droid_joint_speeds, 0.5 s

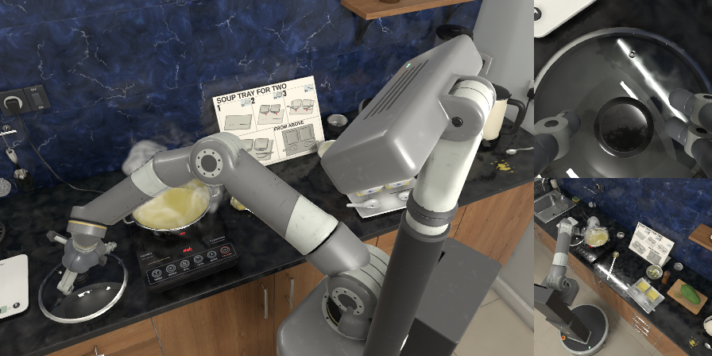R joints -6 59 31 76 -57 37 111, 766 320 62, 37 17 -91, 41 -91 0, 84, tips 0 -55 176, 30 53 178, 0 53 178, -30 125 157. Torso joints 863. Base. Camera -147 517 1086, 50 -56 -66, -75 -66 -1

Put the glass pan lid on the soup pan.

[0.00, 0.00, 0.00, 0.00, 0.00, 0.00, 0.00, 0.56, 0.000, 0.017, 0.002, 0.000, -0.020, 0.001, 0.000, -0.019, 0.000, 0.000, 0.000, 0.000, 0.000, 0.000, 0.000, 0.000]
